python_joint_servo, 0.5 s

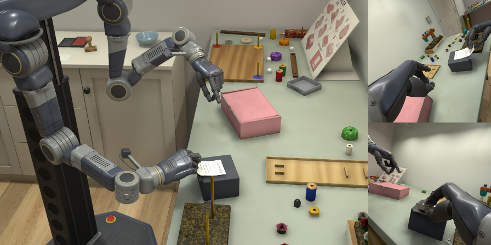R joints -8 13 20 73 82 -76 -68, 497 -41 104, 9 79 -61, 59 45 67, 0, tips 15 42 123, 23 53 124, 6 54 124, -10 43 56, -22 42 51. L joints 22 0 8 122 46 -84 -37, 427 222 173, 27 -24 -93, -88 32 -34, 11, tips 18 -48 122, 24 -100 126, 6 -48 123, -10 -41 61, -22 -40 55. Torso joints 650. Base. Camera 1073 -1029 978, -43 72 -54, 87 49 -4
right.servo_j([-0.132, 0.223, 0.358, 1.280, 1.427, -1.327, -1.194])
right.gripper.move(0.000)
right.move_thumb(0.015, 0.042, 0.123)
right.move_index(0.023, 0.053, 0.124)
right.move_middle(0.006, 0.054, 0.124)
right.move_ring(-0.010, 0.043, 0.056)
right.move_little(-0.022, 0.042, 0.051)
left.servo_j([0.381, -0.002, 0.144, 2.127, 0.797, -1.466, -0.652])
left.gripper.move(0.011)
left.move_thumb(0.018, -0.048, 0.122)
left.move_index(0.024, -0.100, 0.126)
left.move_middle(0.006, -0.048, 0.123)
left.move_ring(-0.010, -0.041, 0.061)
left.move_little(-0.022, -0.040, 0.055)
torso.move(0.650)
base.move(0.000, 0.000, 0.000)

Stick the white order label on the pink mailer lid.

right.servo_j([-0.109, 0.218, 0.352, 1.554, 1.373, -1.392, -0.923])
right.move_thumb(0.015, 0.046, 0.121)
right.move_index(0.022, 0.049, 0.123)
right.move_middle(0.006, 0.051, 0.123)
right.move_ring(-0.010, 0.042, 0.056)
right.move_little(-0.021, 0.041, 0.051)
left.servo_j([0.381, -0.001, 0.143, 2.126, 0.795, -1.466, -0.652])
left.gripper.move(0.014)
left.move_thumb(0.016, -0.045, 0.122)
left.move_index(0.024, -0.101, 0.126)
left.move_middle(0.006, -0.049, 0.125)
left.move_little(-0.021, -0.040, 0.055)
